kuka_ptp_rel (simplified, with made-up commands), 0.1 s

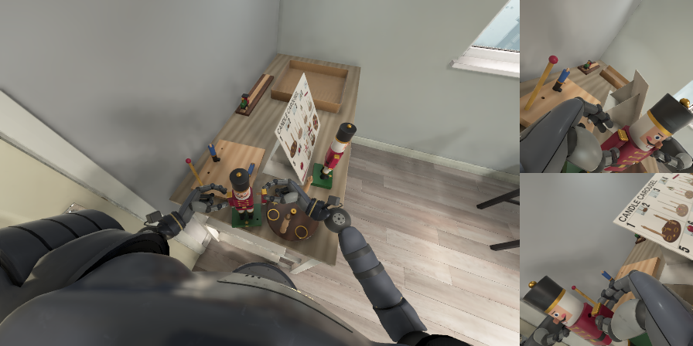R joints 3 22 -37 107 91 -35 15, 374 74 192, -35 93 -12, 94 35 -1, 14, tips 15 32 124, 24 61 125, 6 62 125, -10 42 56, -22 42 51. L joints -51 12 16 132 97 -28 0, 318 207 187, 46 -85 -26, -88 -48 2, 31, tips 15 -24 125, 24 -70 125, 7 -70 125, -10 -41 66, -21 -39 60. Torso joints 797. Base. Head 17 56. Camera 118 20 696, 53 17 -83, 29 -96 0

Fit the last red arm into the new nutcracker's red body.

R: PTP_REL {A1 -0.06, A2 -0.07, A3 -0.10, A4 0.06, A5 -0.14, A6 0.10, A7 0.05}
R: GRIP(0.1)
L: PTP_REL {A1 0.39, A2 -0.37, A3 -1.07, A4 0.27, A5 -1.27, A6 0.65, A7 0.15}
